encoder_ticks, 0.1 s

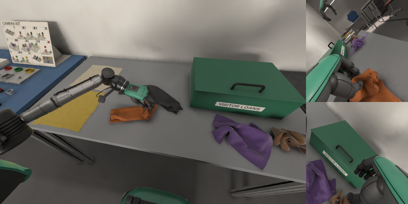R joints 79 99 -49 120 97 -71 12, 427 -374 283, 0 0 -100, 98 21 0, 47, tips 15 16 124, 21 78 125, 4 78 125, -13 78 122, -27 80 109. L joints 53 52 -55 91 121 -65 -82, 474 119 53, 3 -39 -92, 13 92 -38, 4, tips 15 -40 123, 21 -59 126, 4 -58 125, -12 -53 122, -27 -54 109. Torso joints 229. Base. Head 12 40. Camera 144 17 478, 65 15 -74, 20 -98 -3
2949,3180,1490,3419,3150,1240,2185,47,15,16,124,21,78,125,4,78,125,-13,78,122,-27,80,109,2653,2640,1426,3088,3427,1307,1112,4,15,-40,123,21,-59,126,4,-58,125,-12,-53,122,-27,-54,109,229,0,0,2048,2179,2505

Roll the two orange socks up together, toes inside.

2948,3180,1489,3419,3149,1242,2186,47,15,16,124,21,78,125,4,78,125,-13,78,122,-27,80,109,2600,2652,1460,3064,3508,1323,1059,0,17,-55,117,20,-46,122,4,-53,123,-12,-53,122,-27,-54,109,230,0,0,2048,2179,2504
